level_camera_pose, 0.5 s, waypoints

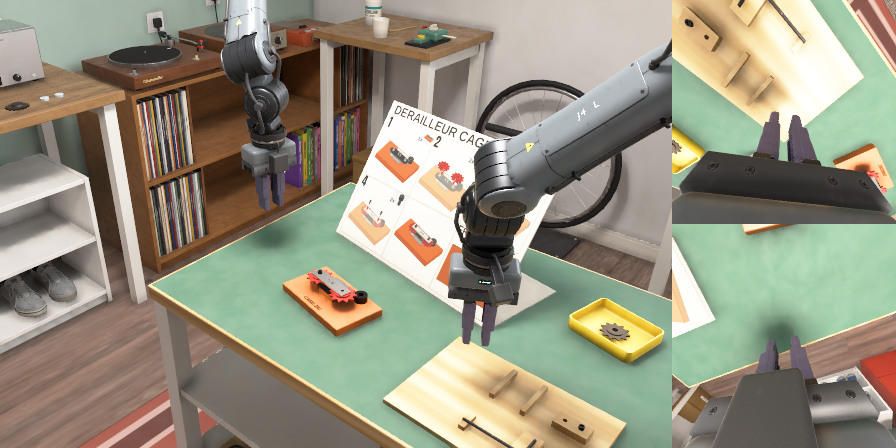R -127 594 1161, 0 100 0, -81 0 -59, 20. L 210 610 765, 0 100 0, -98 0 17, 16. Base. Camera 1539, 0 49 87, 100 0 0
R468648540500600500419500441020 L552652441500600500402500517016 B500500500

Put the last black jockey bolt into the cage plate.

L575655421500600500414500449016
